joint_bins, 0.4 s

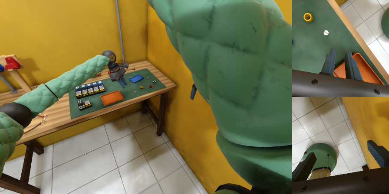R joints 131 -18 136 128 -110 -45 -86, 555 -459 155, 0 0 -100, 0 -100 0, 110. L joints 71 20 -71 81 86 -87 109, 850 -67 89, -13 -33 -94, -79 60 -10, 20. Torso joints 639. Camera 146 -22 602, 71 -20 -67, -27 -96 0

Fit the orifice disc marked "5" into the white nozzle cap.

128 128 128 128 128 128 128 255 112 123 135 122 120 165 207 47 128
